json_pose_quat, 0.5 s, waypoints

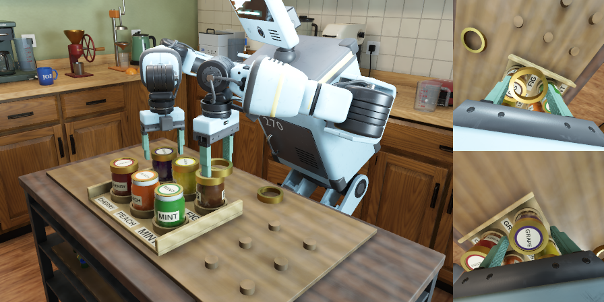R 556 -19 117, 0 0 -100, -98 18 0, 86. L 546 229 165, -1 0 -100, 94 33 -1, 70. Base. Camera 1000 888 516, -55 -75 -37, -81 58 1
{"right": {"position": [0.556, -0.019, 0.117], "rotation": [0.001, 0.641, -0.767, 0.001], "gripper": 0.086}, "left": {"position": [0.546, 0.229, 0.165], "rotation": [0.004, -0.579, -0.815, 0.003], "gripper": 0.070}, "base": [0.000, 0.000, 0.000]}

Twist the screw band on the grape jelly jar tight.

{"right": {"position": [0.559, -0.027, 0.151], "rotation": [0.001, 0.634, -0.773, 0.001]}, "left": {"position": [0.588, 0.215, 0.165], "rotation": [0.005, -0.516, -0.856, 0.001], "gripper": 0.059}}
